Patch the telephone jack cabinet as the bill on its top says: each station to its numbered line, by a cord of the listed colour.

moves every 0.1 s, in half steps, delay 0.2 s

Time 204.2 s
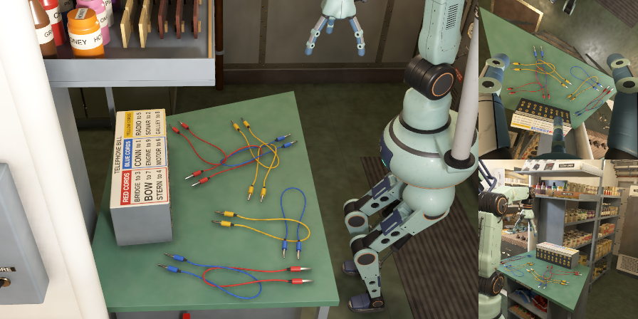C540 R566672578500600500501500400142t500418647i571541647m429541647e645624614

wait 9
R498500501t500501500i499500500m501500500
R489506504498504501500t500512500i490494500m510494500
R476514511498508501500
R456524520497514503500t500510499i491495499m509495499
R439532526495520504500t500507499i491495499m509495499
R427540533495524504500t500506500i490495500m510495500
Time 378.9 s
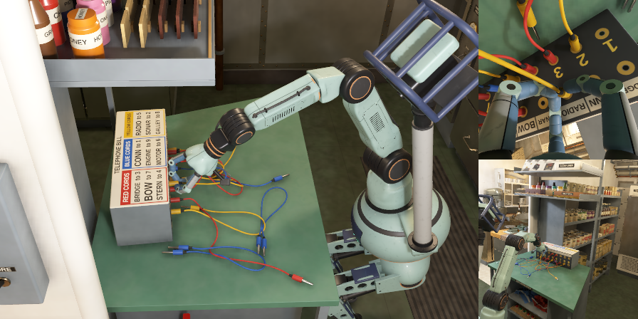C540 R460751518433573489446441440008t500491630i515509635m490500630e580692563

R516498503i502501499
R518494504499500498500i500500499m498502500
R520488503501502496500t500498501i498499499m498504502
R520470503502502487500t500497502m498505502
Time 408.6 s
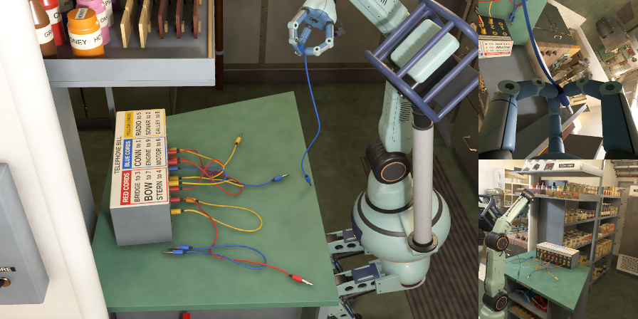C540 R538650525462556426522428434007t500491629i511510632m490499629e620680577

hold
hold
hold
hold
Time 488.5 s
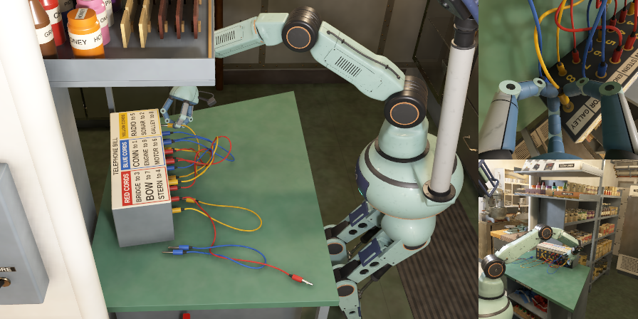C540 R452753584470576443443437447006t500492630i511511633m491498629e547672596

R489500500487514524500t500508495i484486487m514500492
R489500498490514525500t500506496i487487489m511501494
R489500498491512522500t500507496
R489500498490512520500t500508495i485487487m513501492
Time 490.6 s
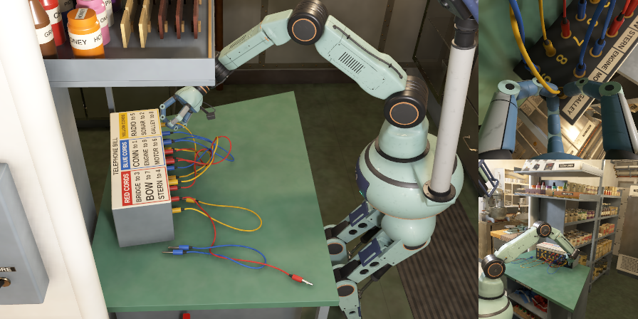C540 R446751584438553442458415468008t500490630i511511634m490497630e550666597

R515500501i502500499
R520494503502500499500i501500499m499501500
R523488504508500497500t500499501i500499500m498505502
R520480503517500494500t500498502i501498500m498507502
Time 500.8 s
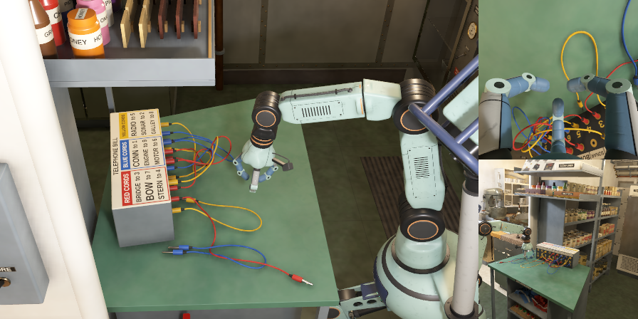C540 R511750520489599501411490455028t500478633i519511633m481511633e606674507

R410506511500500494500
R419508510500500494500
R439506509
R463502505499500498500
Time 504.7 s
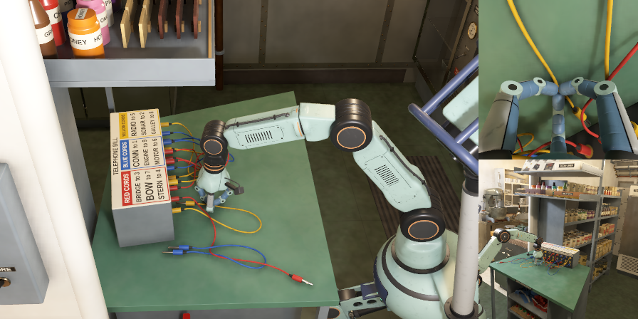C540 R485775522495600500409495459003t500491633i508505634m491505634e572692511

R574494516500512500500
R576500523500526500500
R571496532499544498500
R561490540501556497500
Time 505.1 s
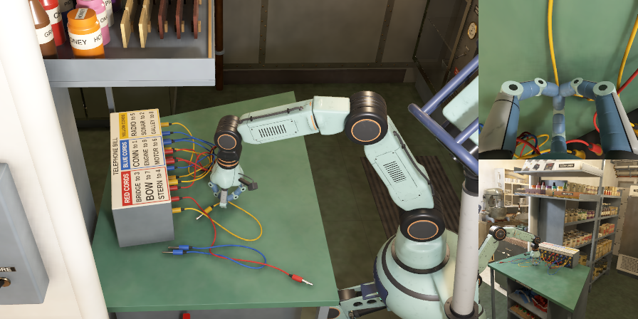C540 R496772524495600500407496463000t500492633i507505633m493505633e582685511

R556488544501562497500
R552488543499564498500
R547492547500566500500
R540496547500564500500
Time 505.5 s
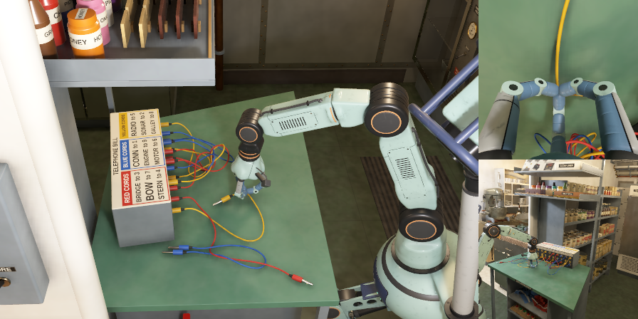C540 R510771532496600502400496501000t500492633i507505633m493505633e593679511

R533502550499564498500
R527506552499564498500
R526508554502564499500
R525508553502562499500
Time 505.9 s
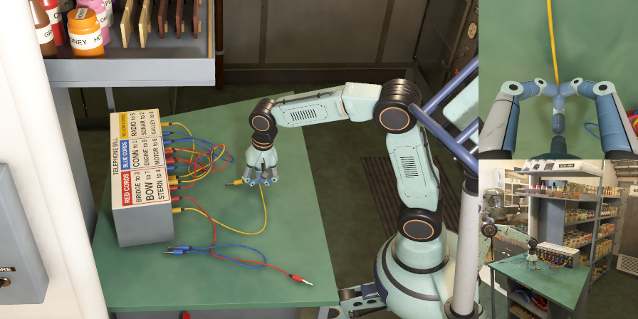C540 R519770543497600503412496548000t500493633i507505633m493505633e597677511

R519512542500552500500
R513518531500538500500
R509518518500522500500
R505516507
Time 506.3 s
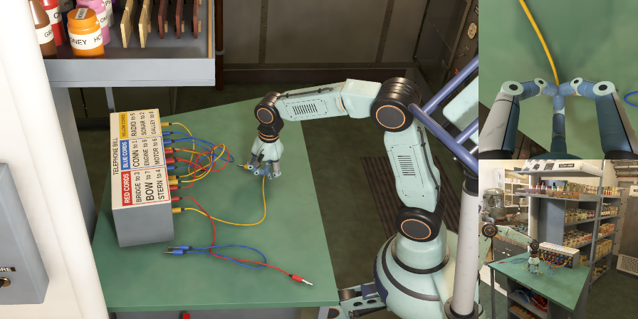C540 R524772554499600503443497582000t500493633i507504633m493505633e597678513

R500510500502502499500
hold
hold
hold
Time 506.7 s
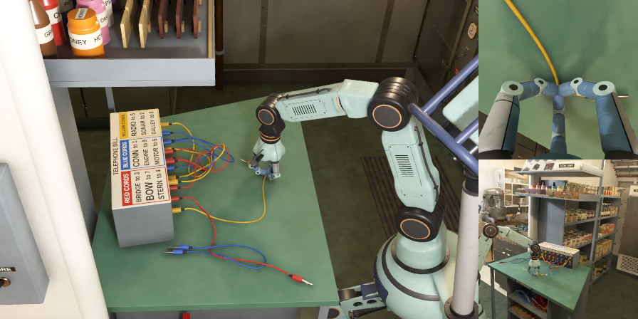C540 R526775556499600504451497587000t500493633i507504633m493505633e596678514

R500498500t500508493i489493490m511493490
Rt500499497i498498495m502498495
Rt500489500i508504499m491504499
Rt500486501i512507500m488506500
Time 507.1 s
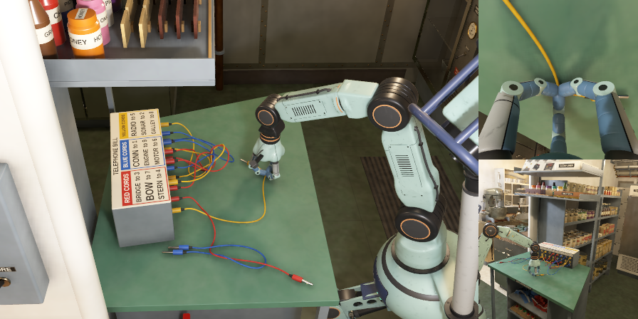C540 R525775556499600504451496587000t500492633i507504633m493505633e596678514

Rt500487501i512508501m487507501
Rt500494500i507505501m493504501
Ri502501501
hold
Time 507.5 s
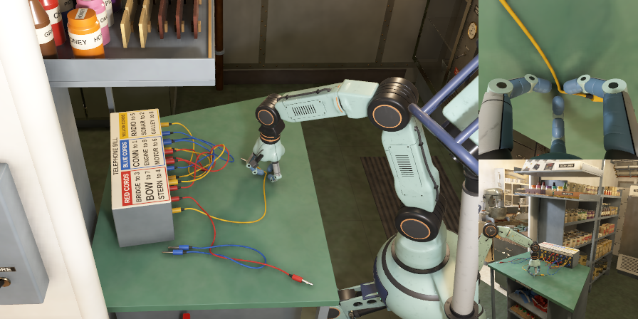C540 R525775556499600504451496587024t500479633i517510632m483510632e596678514

Rt500501500
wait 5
R500494500
R500486500
R499476503500492500500
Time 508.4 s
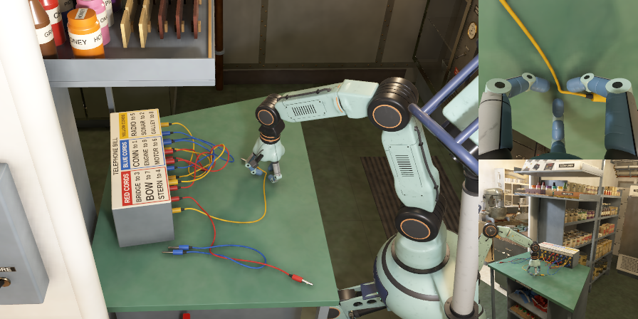C540 R525775556499600504451496587028t500478633i519511633m481511632e596678514

R495468508502480499500
R486466516503464501500
R478474523504444501500
R476482528507432502500
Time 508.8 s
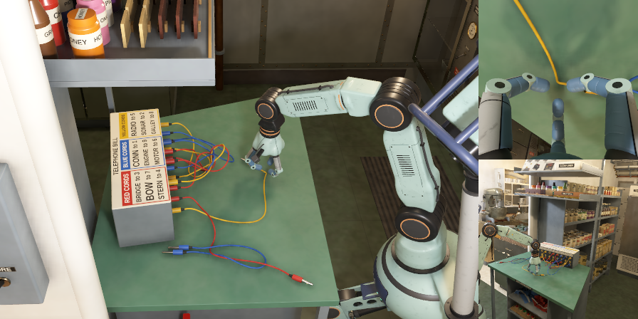C540 R525769558499600505442495581028t500478633i519511633m481511632e597678514

R473486531508426504500
R475486530508426504500
R474486528506430504500
R478490523504442505500
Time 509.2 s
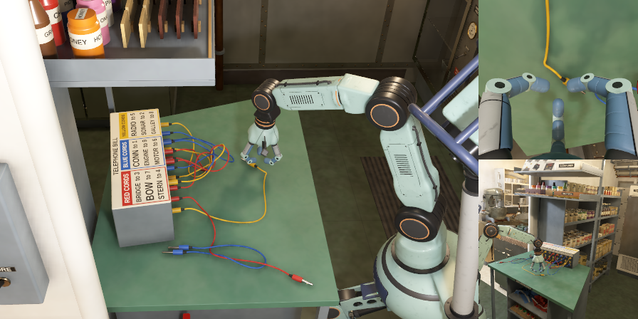C540 R519765564494600508410491542028t500478633i519511633m481511632e595679515

R485494516503460503500
R493494509503478501500
R497498503
R500500500500498500500
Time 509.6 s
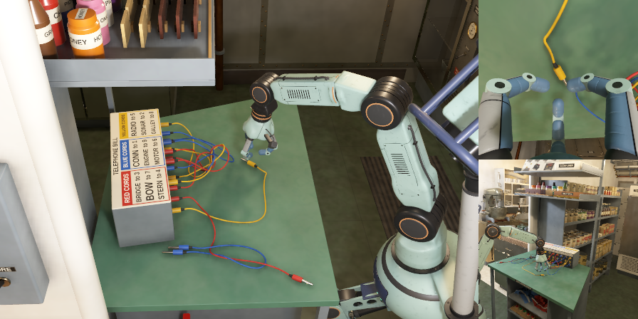C540 R515763568489599507401488505028t500478633i519511633m481511632e593680518

hold
hold
R502512499500504500500
R503526497501508502500
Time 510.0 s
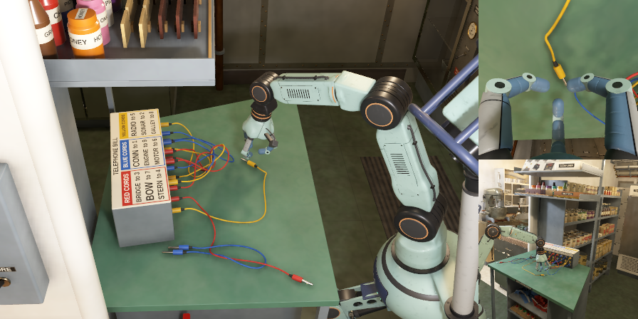C540 R514763568488599507401488503028t500478633i519511633m481511632e593680518

R504540494501512502500
R504548494500512500500
R503544497500508500500
R502536499500504500500
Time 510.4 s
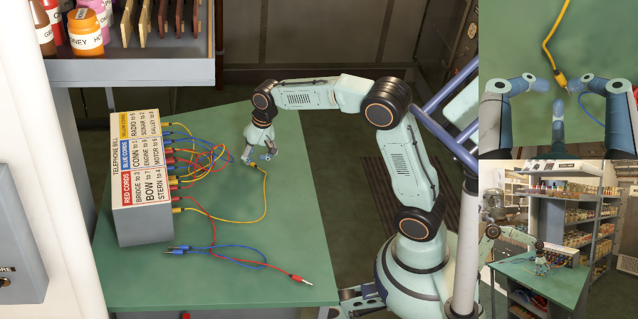C540 R515769567488599508401487509028t500478633i519511633m481511632e593680518

R502522499
R500510500
R498506501t500499501
Rt500498502
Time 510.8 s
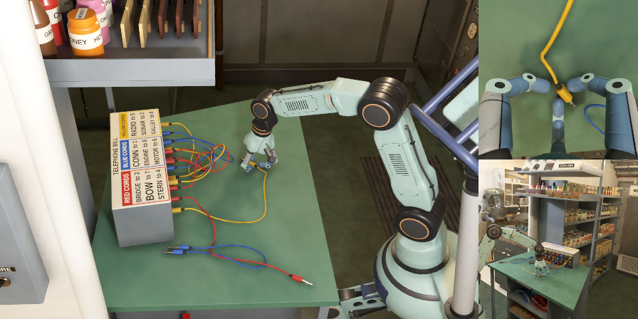C540 R516775567489599508401488512028t500479631i519511633m481511632e591681518

hold
Rt500498503
Rt500503502i495498500m504498500
hold
R498504501i495497499m504498500
Rt500502501i495497500m504497500
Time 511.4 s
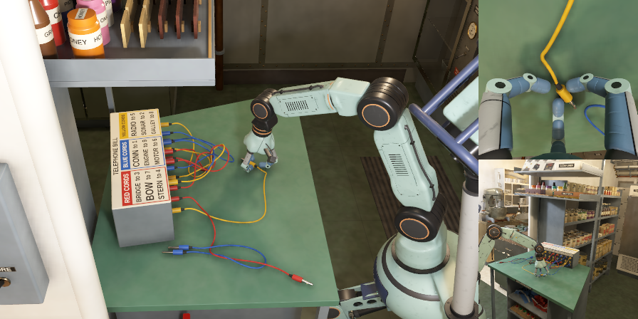C540 R516775567489599508401488512024t500481631i517510633m482510633e591681519

Rt500502501i500500499m499500500
Rt500503501i501501500m499501500
Rt500499500i496498498m505498498
Rt500503498i488493493m512494493
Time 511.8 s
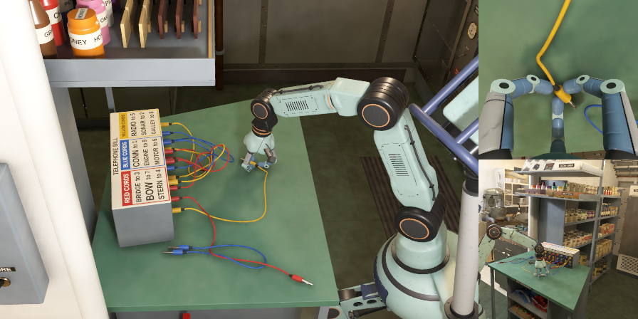C540 R516775567489599508401488512018t500484631i515508633m484509633e591681518

Rt500508494i482490487m517491488
Rt500510494i482490486m517491487
R500500500t500510494m517494488
Rt500508496i482490487
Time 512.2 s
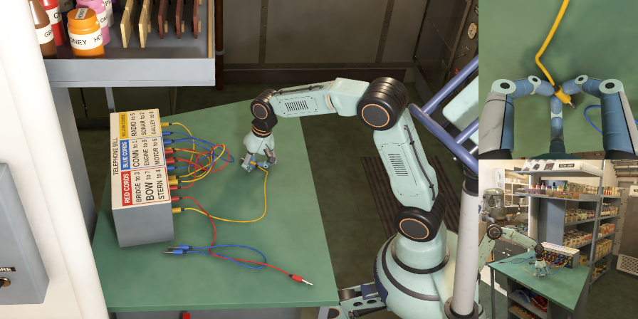C540 R516776567489599508401488512011t500487629i513507631m487503630e591681519

Rt500508496i483488487m515499491
Ri483487487
R500494500t500508496i483487487
R499482496500498500500i482486486m515499491
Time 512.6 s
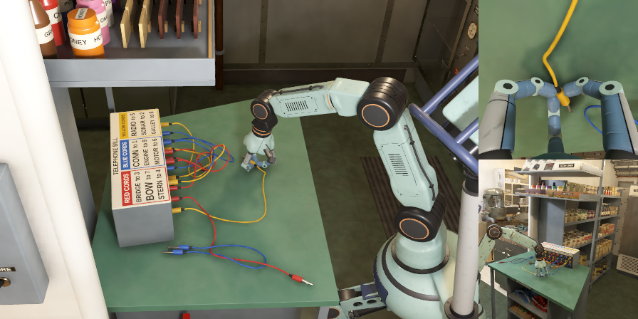C540 R516776567488599508401488512008t500489629i511509631m490498628e591681519

R496466489500494500500m516499491
R491442469500486500500
R486426450500476500500t500509495i482486485m516499490
R480420433500468500500
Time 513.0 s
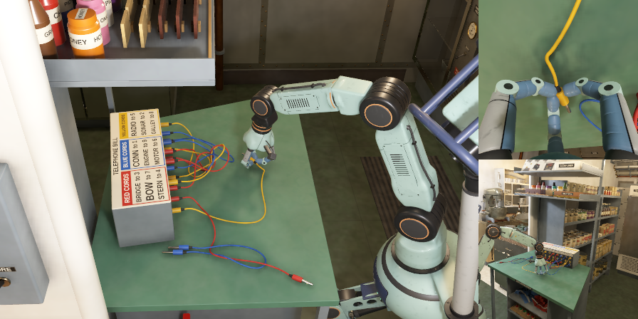C540 R515770565488599508401488508008t500489630i510510632m490497629e592680518

R475424426500464500500
R471424425499462503500
R461432433498462505500
R439450448495460510500
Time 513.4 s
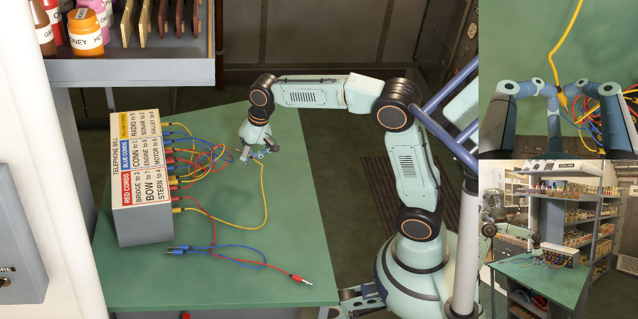C540 R510753550486599505402487484007t500490630i509511633m490497629e597677512

R416474462492458518500
R401502472485456524500
R396522478484456525500
R400538481483460523500
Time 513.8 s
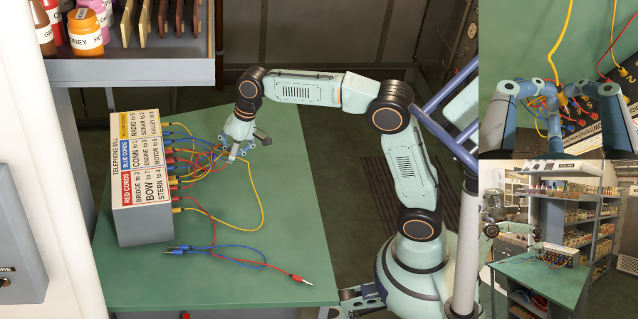C540 R496744539476597495413477456007t500490630i509511633m490497629e594679512

R411546483485470518500
R428542488490482512500
R446532492495490508500
R464520496
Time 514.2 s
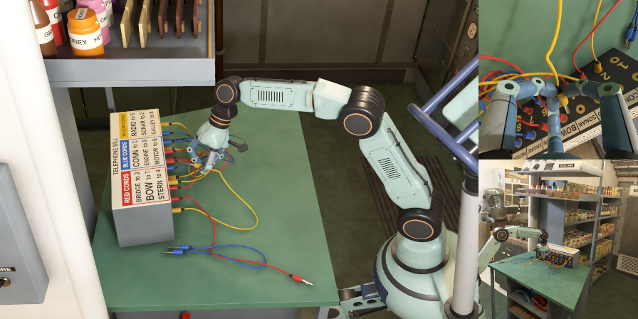C540 R475752533467592477432460438007t500490630i509511633m490497629e579687518

R480510497
R491504499
Rt500510493i482484484m517499489
R500500500
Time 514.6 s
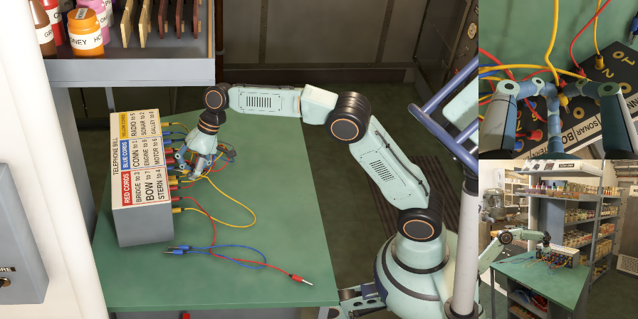C540 R468755532466590474435457437007t500490630i509511633m490497629e572693521

hold
R499500498499498503500t500507496i485486488m514501493
R497502497498490505500t500506497i486487489m513502494
R494502494496482508500
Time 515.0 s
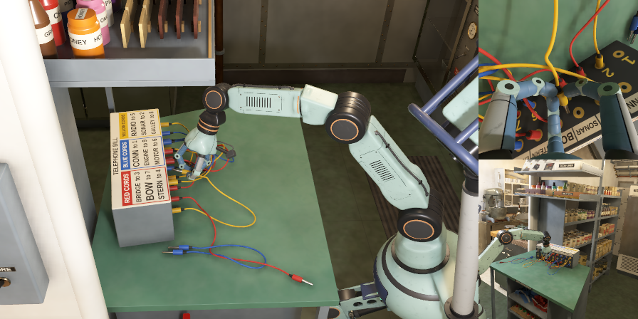C540 R468755532465590474435457437007t500490630i509511633m490497630e572693521

R491504493495478510500t500507496m513501493
R494502494497480510500
R497500497
hold
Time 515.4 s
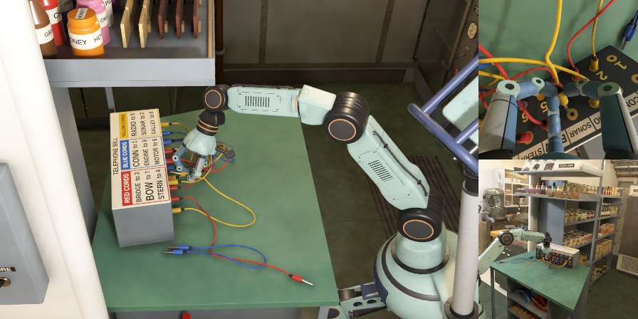C540 R466756531464587467447452430007t500490631i509511634m490497630e571694522

hold
R496500499498496501500
R490498497498494501500
R487498498
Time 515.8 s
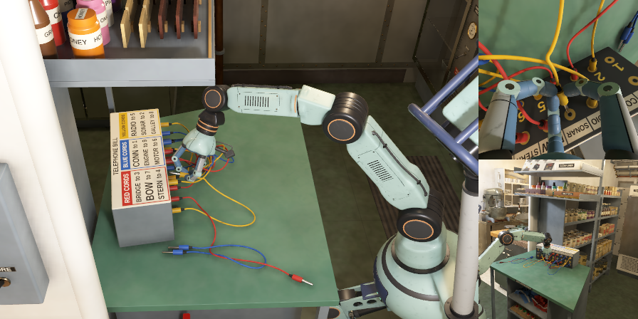C540 R466756530463587466450451429007t500490631i509511634m490497630e571695522

R486498497
R489498498
R491500499
R495500498
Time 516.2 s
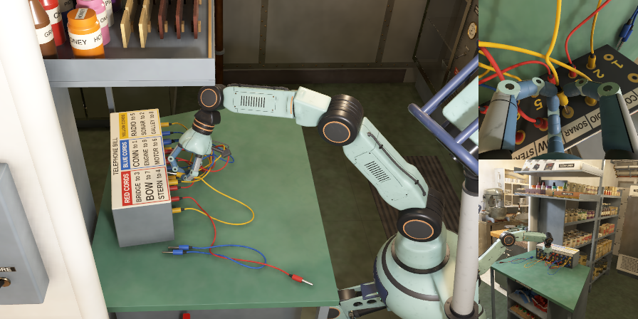C540 R463755530464586464451450428007t500490631i509511634m490497630e568697523

Rt500508494i483486486m515500491
Rt500510493i482485484m516500490
Rt500511492i481484482m518499488
R497498499
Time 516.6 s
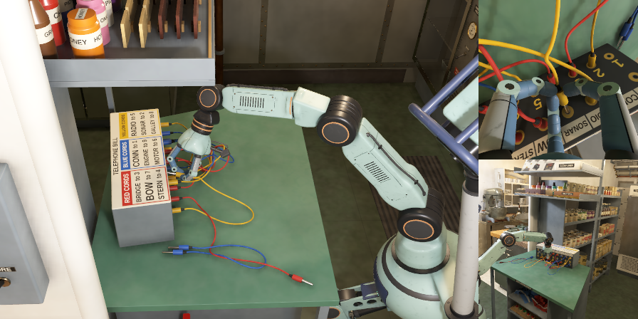C540 R463755529464586464451450428007t500490631i509510634m490497630e568698523

R498494501501500502500
R498488501499500503500
R494482500496502508500
R492480501494502513500
R489484500493502517500
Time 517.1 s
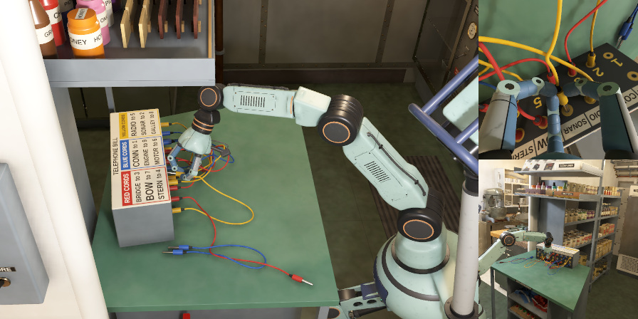C540 R463754530463586464452450428007t500490631i509510634m490496630e568697523

R487496498490504520500
R489500498488506521500i482483483
R489500498488504521500
R487502498490504520500
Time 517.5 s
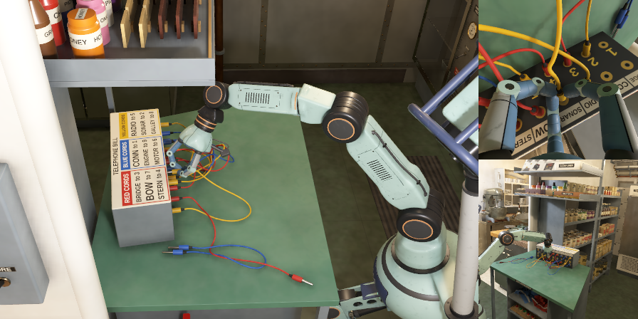C540 R460751529451577460458438433007t500490631i508511633m490496630e572693523

R487500498492504518500t500511493
R488500496496502512500
hold
R493500498
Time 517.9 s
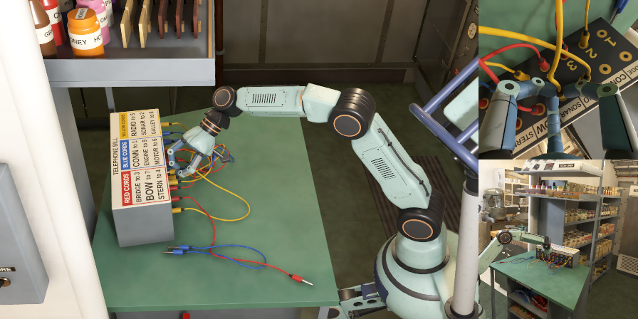C540 R459751529441568456465429439007t500490630i507511634m491496630e574692523

hold
R493500498
R486500497499502503500
R479500495497502503500
R476502494497500503500
